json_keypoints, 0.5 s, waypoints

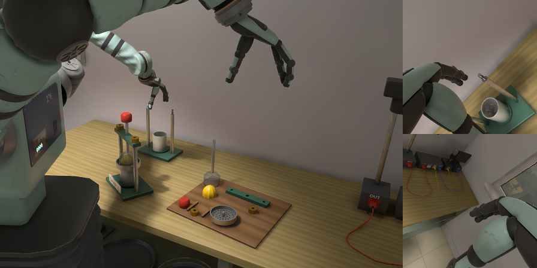R 508 -109 558, 0 0 -100, 100 0 0, 81, tips 13 -10 103, 18 89 104, 3 90 105. L 260 623 260, 0 1 -100, -47 -88 -1, 81, tips 13 16 101, 18 -94 101, 4 -95 102. Base. Camera 392 -763 723, 3 92 -39, 100 -1 4
{"right": {"points": [507.7, -108.7, 678.3, 457.7, -108.9, 558.2, 558.3, -108.9, 558.4], "thumb": [12.6, -10.3, 103.3], "index": [17.8, 89.0, 104.3], "middle": [3.4, 89.6, 105.3]}, "left": {"points": [259.0, 622.6, 379.7, 235.8, 579.1, 259.3, 283.4, 667.7, 260.1], "thumb": [13.0, 15.8, 100.7], "index": [17.6, -94.3, 101.3], "middle": [3.6, -95.1, 102.4]}, "base": [0.0, 0.0, 0.000]}

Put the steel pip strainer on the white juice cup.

{"right": {"points": [508.8, -107.6, 678.0, 458.8, -107.9, 557.9, 559.4, -107.9, 558.1]}, "left": {"points": [334.3, 451.5, 327.0, 303.6, 410.8, 207.3, 364.8, 490.7, 206.7], "thumb": [13.0, 16.3, 100.5], "index": [17.5, -94.5, 101.2], "middle": [3.6, -95.4, 102.3]}, "base": [0.1, 0.1, 0.000]}
